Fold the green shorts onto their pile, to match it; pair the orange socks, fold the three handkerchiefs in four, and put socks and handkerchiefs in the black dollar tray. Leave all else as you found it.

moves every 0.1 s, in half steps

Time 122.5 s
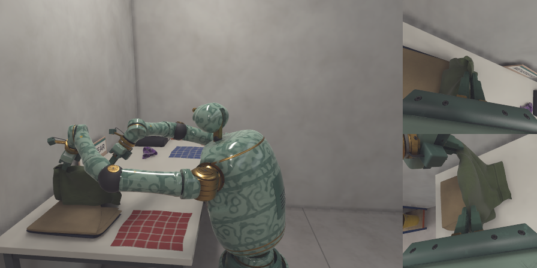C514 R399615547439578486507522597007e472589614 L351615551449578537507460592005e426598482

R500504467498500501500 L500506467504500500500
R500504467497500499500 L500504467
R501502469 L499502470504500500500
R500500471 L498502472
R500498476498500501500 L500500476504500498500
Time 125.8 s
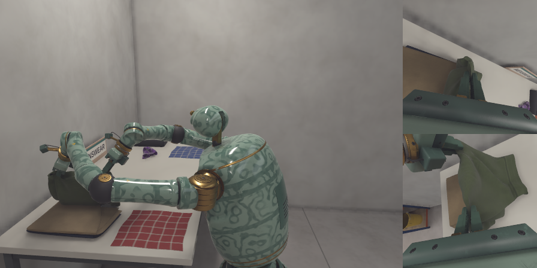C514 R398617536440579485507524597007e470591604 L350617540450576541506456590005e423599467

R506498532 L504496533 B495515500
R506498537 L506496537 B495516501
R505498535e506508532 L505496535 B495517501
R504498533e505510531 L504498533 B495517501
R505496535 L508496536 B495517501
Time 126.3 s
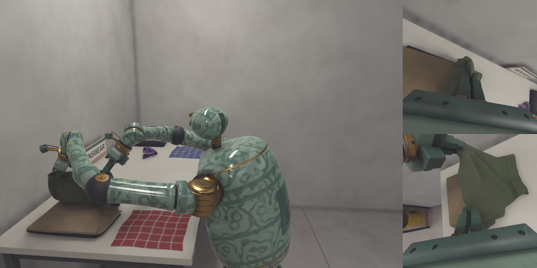C514 R398617536440579484507524597007e470592604 L350617539450576541506456590005e422598465

R506498537 L507498539 B495517500
R506498537 L506498537 B495517500
R506498537 L506498537 B495517501
R506498537 L505496535501502502500 B495517501
R507498534 L505496535 B495516501
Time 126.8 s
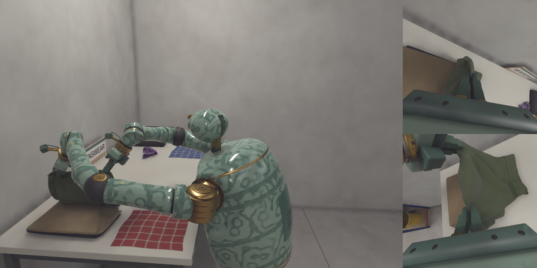C514 R398617536440579484507524597007e472593602 L350617540450576541507456589005e421597464

R505498535 L506496537 B495516500
R506498537 L506496537 B495516500
R505498535 L505496535 B496517500
R506498532500502500500 L506498532 B496516501
R504498533 L506498532 B495516501
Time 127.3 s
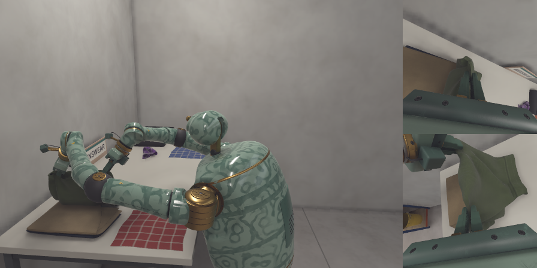C514 R398617537440579485507524597007e474594601 L350617540450576541506456590005e421597464

R506498532 L506496532 B495515501
R507498530 L506494532 B496514500
R504498529 L503496531 B496514501
R502498530 L502498530 B496514501
R505498526 L504496524 B496513500
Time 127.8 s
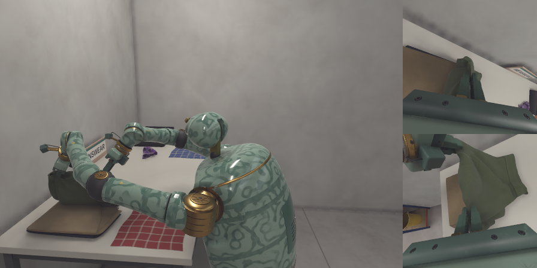C514 R398617536440579485507524597007e476595598 L350617540450576541506456589005e423596465

R504498524 L504496524 B496512500
R505498526 L505496526 B497511500
R504498523 L504496523 B497510501
R505498520 L503496521 B497510501
R504498518 L504496518 B497509500
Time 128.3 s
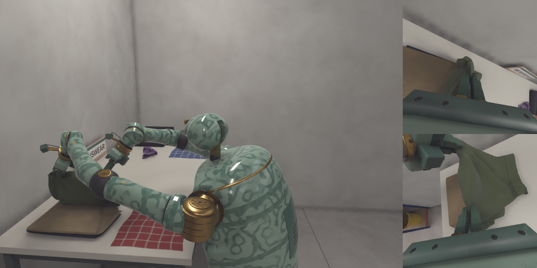C514 R398617537440579484507524597007e478596596 L350617540450576541506456590005e425595466

R505496515 L503496516 B498508500
R503498516 L502498514 B498507500
R502498514 L502498514 B498506500
R502498510 L503496512 B498505500
R503498507 L504496509 B499504501
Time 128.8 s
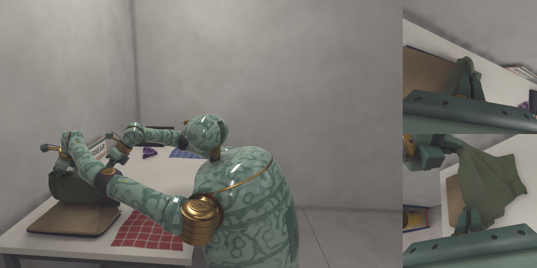C514 R398617537440579484507524597007e480596595 L351617540450576541506456590005e427594468

R502498505 L502496505 B499503500
R502498504 L502498504 B500502500
B500502500
hold
L499498498
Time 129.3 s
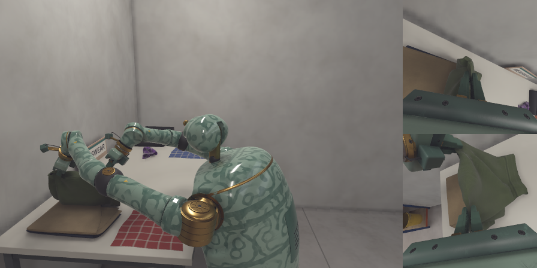C514 R398617536440579484507524597007e480596594 L350617540450576541506456590005e428594468

hold
hold
L502496499
hold
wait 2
R501498497 L501498497
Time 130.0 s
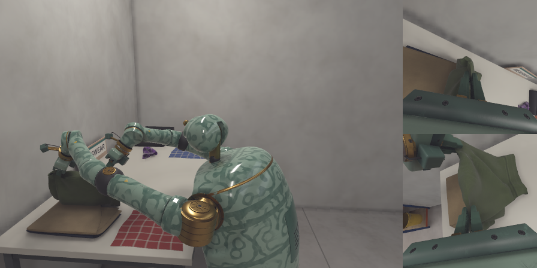C514 R398617536440579484507524597007e480596594 L350617540450576541506456590005e428594469

R502500495502500499500 L502500495
R502502490504500500500 L502504490502500499500
R501504487504500500500 L501506487
R501508482506500499500 L501508482504502498500
R501510478508500499500 L502510479504504498500
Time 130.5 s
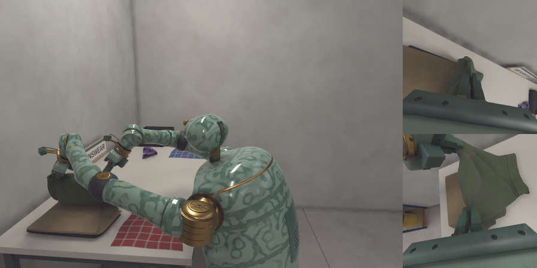C514 R398619533441580488507520598007e478596592 L350619537451576542506454589005e425596463

R499512474511500500500 L499512474503502497500
R501514473511500500500 L500514471505502496500
R501516473511500500500 L500514471505502496500
R500516471511500500500 L500516471505502496500
R498514472511500500500 L501516473503502497500
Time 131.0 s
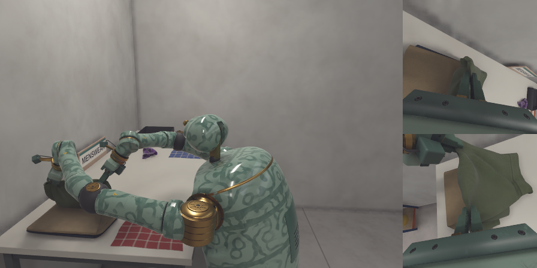C514 R397623526441581496507510599007e474594586 L350624530454576546506451587005e421600453

R501516473511500500500 L499516474504502498500
R501516473513500499500 L499516474505502498500
R500516471512500497500 L498516472505502496500
R498516472511500500500 L500516471505502496500
R499516474511500500500 L501518473503502497500
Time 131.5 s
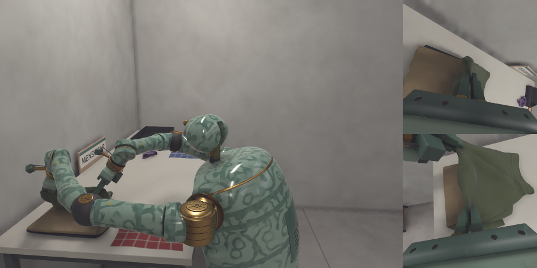C514 R397628519442582504507500600007e470592577 L349629523457576549506448585005e419605444

R502518475513500499500 L500518476503504497500
R502518475513500499500 L500516476505504496500
R500518476514500496500 L500518476505502496500
R500518476514500496500 L499518474505502496500
R500518476514500498500 L499518474505504496500
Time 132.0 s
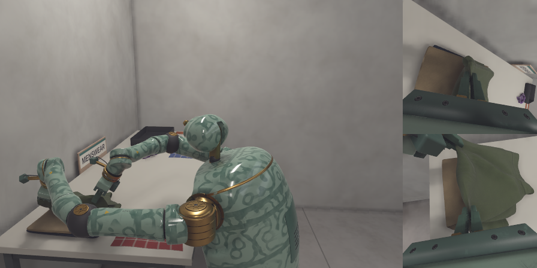C514 R396634513445582514507487599007e467591567 L349634516461576553506445583005e418609437

R500518476514500498500 L500518476505504496500
R500518476514502496500 L500518476505502496500
R500518476514502496500 L501520478505504496500
R500520476514500498500 L498520477505504496500
R500520476513500499500 L498520477505502496500
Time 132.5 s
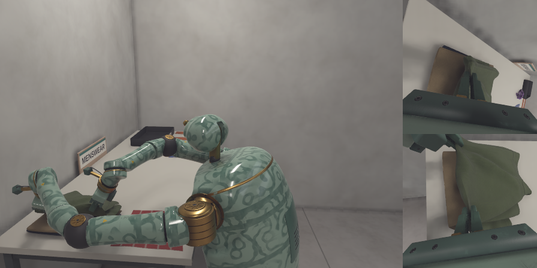C514 R396640507447581525507475596007e465591555 L348640510466575557506441581005e418614431

R499518478513500499500 L499518478505502496500
R501516482510500498500 L501516482505502496500
R502512484508500499500 L500512485503502497500
R501510488508500499500 L501508488503502497500
R500506491 L500506491
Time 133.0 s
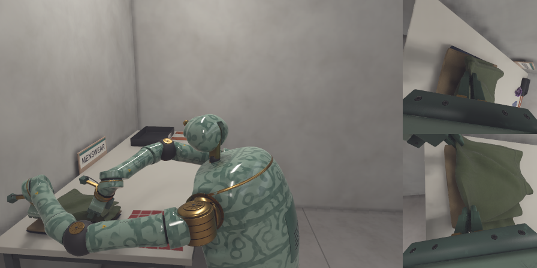C514 R396644503449580532507466594007e464592546 L348644506470574560505438579005e418617428

R500502496502500499500
R501500497 L502500499
L502498499
hold
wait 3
L502498499
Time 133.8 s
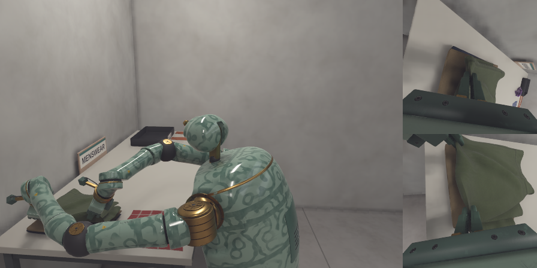C514 R395644502449580532507466594007e464592545 L348644506470574560505439579005e418618428

R501500497 L503500497502502499500e499496494
R501502493 L501502493504502498500
R500504491 L500502489
R500502491 L500502491504500500500
R500502491502500499500 L500502491506500499500
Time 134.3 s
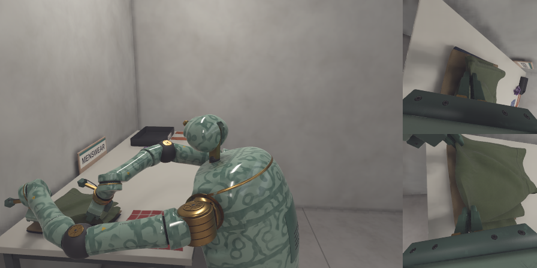C514 R395645501449580533507466594007e463593543 L347645504471572562506436577005e419618426

R500504489 L500504489505502498500
R501506488 L500504489505502498500
R500504491 L500504491
R500502491 L500502491504500500500
R500504491 L500502491504500500500
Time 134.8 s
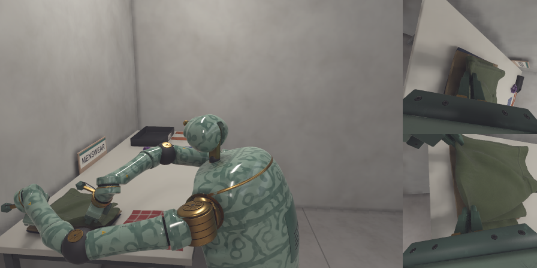C514 R395647498450580533506465594007e463594540 L347647502472570566506433574005e419620423

R502504490 L500504489505502498500
R500504491 L500504489505502498500
R500504491 L500504491
R500504491499500498500 L500502491504500500500
R500502491 L501502493
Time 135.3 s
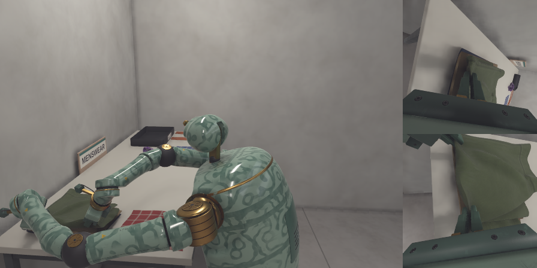C514 R395648496450580533506465594007e463596538 L347648499474568569505430571005e420622422

R501502493 L501502493504500498500
hold
hold
hold
R502498499500502500513 L500498500500500500515
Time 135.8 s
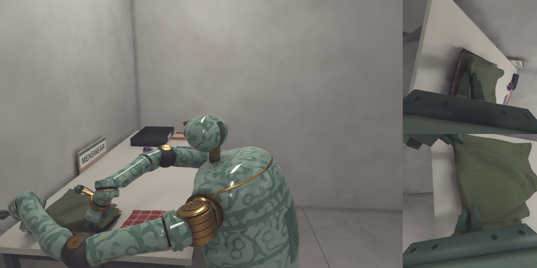C514 R395649496450580533506465594013e463596537 L347649499474567569505429570008e420623421

hold
R500498500
R500498500
hold
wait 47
R501498497 L501498497
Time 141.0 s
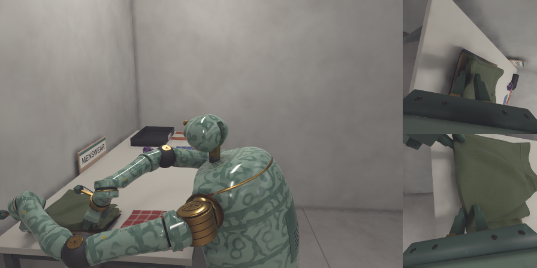C514 R394649495451580533507465594020e463596536 L346649499474567569505429570020e420623421

R502498495496500502500 L502498495498500501500
R501500488492498501500 L502498490
R501500487489498500500 L501498488496500502500
R499500483485500500500 L500498485496500500500
R501498478483500501503 L500498480494500501503
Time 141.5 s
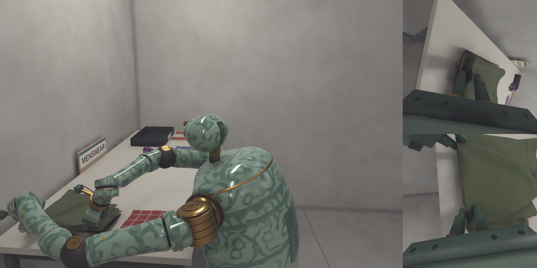C514 R394649493450582527507473596020e463597538 L346649496474569568505431572020e420622420

R500498476479500503500 L501498478494500501500
R499496474477500502500 L501496478492500501500
R499496478477500502500 L499496478492500501500
R501496482477500502500 L499496478492500501500
R502494486477500502500 L500496480494500501500
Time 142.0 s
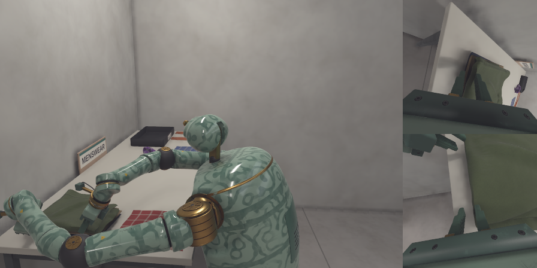C514 R394648487449585510507493599023e462601542 L346648490473573563506436577023e420621417

R502492490478500501503 L501492482492500501503
R504482494483498501500 L503482483490500502500
R505470498488496499500 L505470482488500503500
R508456499493496499500 L507454481486498504500
R509446500493496499500 L509444481486498504500
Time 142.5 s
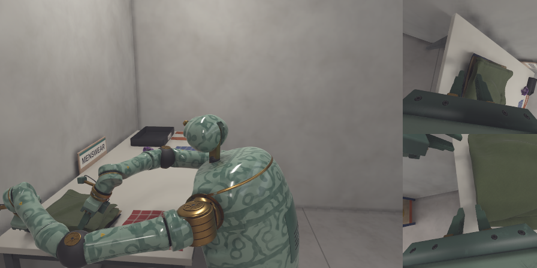C514 R395642485449586497505507600026e462600548 L347642486471578556507444582026e420616415

R512446501493496499500 L511444486486498504500
R512452503495496498503 L511450491488498503503e499458498
R512460508498496496500 L513460494488496503500e498466501
R513466509501494497505 L514464496490494502500e502474499
R515468513501492497500 L514468498491494504500
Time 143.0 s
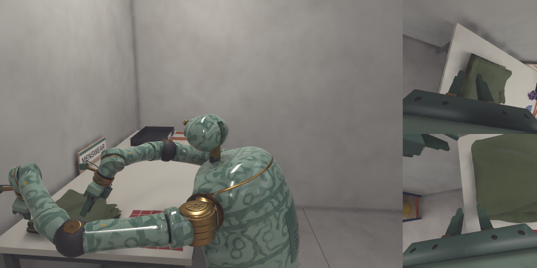C514 R398631486451587492501510600031e463594552 L349630483467582546505453588029e420607415

R515468518500494496500 L514468498491494504504
R517470523500494496500 L514468498491494504500
R516470526501494497503 L515470495490494502500
R518472529500494496500 L516470497490494502500
R519472533502494495500 L519470498493494503503
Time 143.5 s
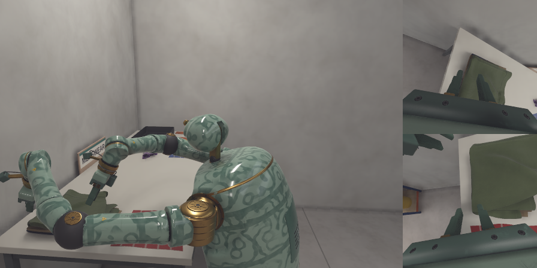C514 R402623493454588489495510599034e465589558 L353622483462585537501461592033e421602414

R520474539503492497500e511490539 L520472500493494503500
R521476541500492496504e509496540 L520474500491494504500
R522476545500494496500 L521476502491494504500
R521478547500494496500 L521478504491494504504
R523478551501494497500 L523480503490494502500
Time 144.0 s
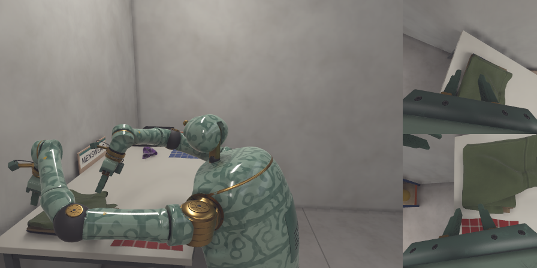C514 R407617504458590487489509599038e469587570 L358616483457586528497468595040e421597414

R525482555502494495503 L524482505490494502500
R526484558502494495500 L525484506491494504500
R526486558500494496500 L527486506491494504503
R525488559500494496500 L525488506493494503500
R523490555501494497500 L523492507492494501500
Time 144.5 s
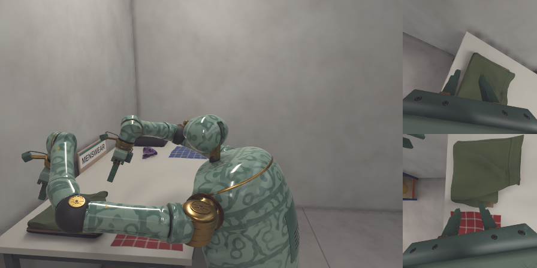C514 R413613519462591486484509598041e475585583 L364612484453586519493475597043e422592416

R521494546501494497500 L519494507495496502500
R516496536501496497503 L517496508495496502500
R512496526501498497500 L513498505
R507498516 L508498503
hold
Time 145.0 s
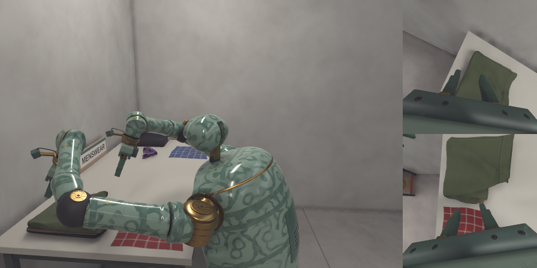C514 R417612528464592485481509598044e480585590 L368611486451586514491479597043e422590417

hold
hold
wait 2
R501498502 L504498500500498500500
R500498504 L508498499499496498500
R499500507502500499500 L515498500499492498500
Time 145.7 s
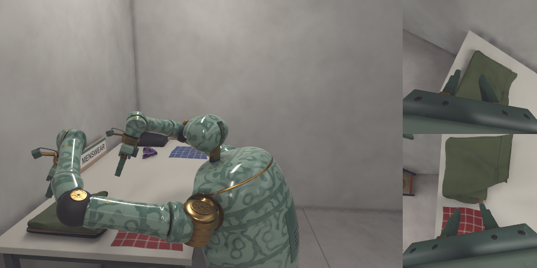C514 R417612529464592485481509598044e480585590 L369611486452587513488479597043e422589418

R499502512 L520500500499490498500
R496502515501502497500 L526500499500486496500
R494504520501502497500 L530500499499482494500
R494504525504502498500 L538500501499476494500
R493506527504502498500 L545500502501474493500
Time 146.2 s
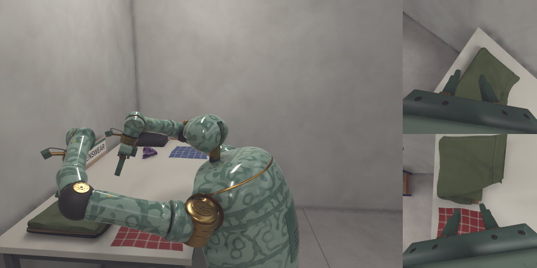C514 R415613534466593487482507598044e481585591 L376612487454589505472480594043e423585419

R490506531503504497500 L550500504500470491500
R489508534505504496500 L553502507500468491500
R491508533505502496500 L554504508500468491500
R490506531505502496500 L555502510500468489500
R489508529503504497500 L555502510500466489500
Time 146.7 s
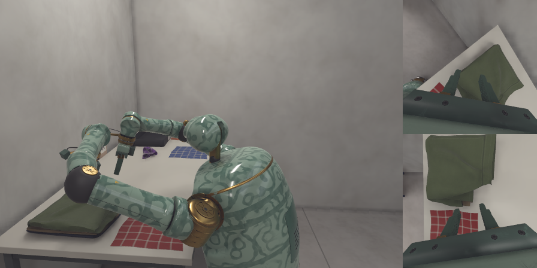C514 R412615543470595491485504599044e482585592 L390612489462592494445483581043e426576423

R489508529504504498500 L553502511500466491503
R489508529505504498500 L552504514500468491500
R490508526505502496500 L553504516500468491500
R488508523503502497500 L551504516500468491500
R488510523503502497500 L551504516500468489500
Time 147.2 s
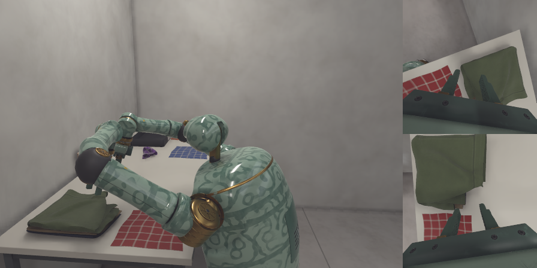C514 R408618550473596495488502599044e481585592 L404614493472595484422488561046e431566430

R490510522505504496500 L550504519502466490500
R489510520 L551504521503466492500
R489508518503502497500 L549504522504468494500
R489510518503502497500 L546506525506468495500
R490510518501502497500 L545510528508468499500
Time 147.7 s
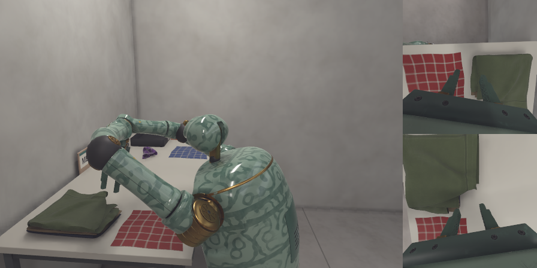C514 R405621555476597498490500600044e480585590 L417616500484597481407491535046e436560438

R490510516501502497500 L546512530508468499500e502500523
R489510518501504497500 L548512533510468498500e494510520
R488510517501504497500 L546514534510468498500e493512523
R490512516501502497500 L545514537510468498500e502504528
R491510513501502497500 L547516540508468499500e501506530
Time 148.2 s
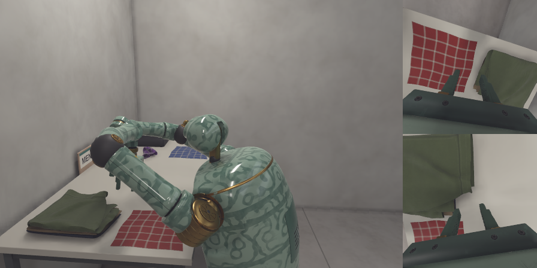C514 R402624559479598499492500600044e478587589 L429619509490598486401491505046e436561444

R489512514500502496500 L546518543508468499500e498512534
R489512514 L544520544509468496500e500510533
R489514514501502497500 L542520545510468498500e497516532
R490510511501504497500 L543520546508468499500e499516538
R489512509 L542522549508468499500
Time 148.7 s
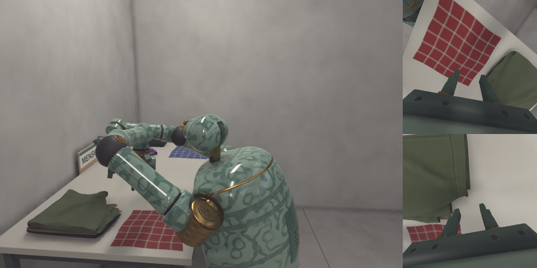C514 R398628563483598499495500600044e476588586 L440625521496599490403493475046e436564454

R490512511501502497500 L541522552510468498500
R490512511500502496500 L539522548510470498500e508510536
R490510507 L535520543508472499500e502518534
R491510504501502497500 L529518540508476499500e502516530
R493508503 L525514535506480499500e505512526
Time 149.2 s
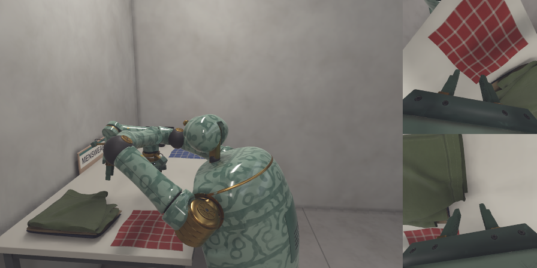C514 R395631565486599500497500600044e473590582 L449631534499600497413498451046e438567464

R496504502 L521512528504484500500
R496504502 L516508521504488500500
L511504515504492498500
R500500500499502498500 L506502508502494499500
R500500500
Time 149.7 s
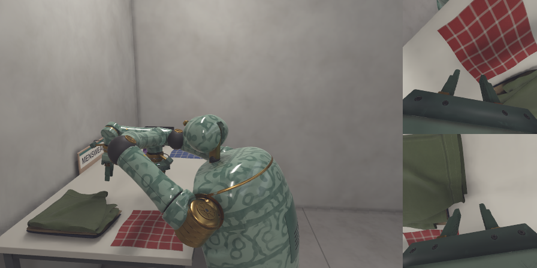C514 R395632565486599499497500600044e472591581 L452633538500600499418500443046e440568468

R500500500500500500500
hold
hold
hold
L502500499
hold
hold
L500500500
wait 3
B500499500
B501496500
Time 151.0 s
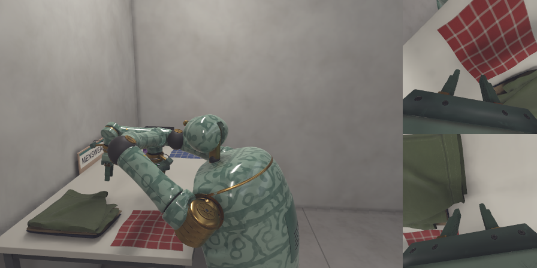C514 R394632565486599500497500600044e472591581 L452633538500600499418500443046e440568468

B502493499
B503490499
B504487499
B505484499
B505481499
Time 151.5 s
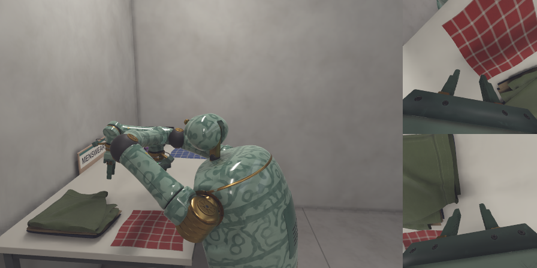C514 R395632572486599500497500600044e473591587 L452633544500600499418500443046e440568475

B506478498
B507475498
B508472498
B509470498
B509468497
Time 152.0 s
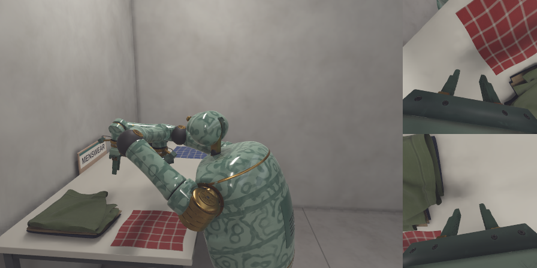C514 R397632587486599500498500600044e475591601 L454633559500600499417500444046e441568490

B510465497
B510462497
B511460497
B512458496
B513455496
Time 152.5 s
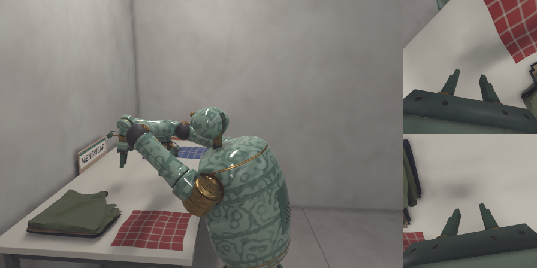C514 R401632610486599500499500600044e479591623 L458633581500600499417500445046e444568512

B513453497
B514451497
B514449496
B515448495
B515446495
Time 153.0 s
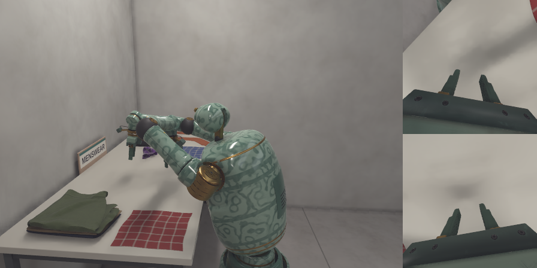C514 R406632639486599500501500600044e484591652 L462633610500600499416499446046e447568541

B516444496
B516443496
B516442495
B517440495
B517439495
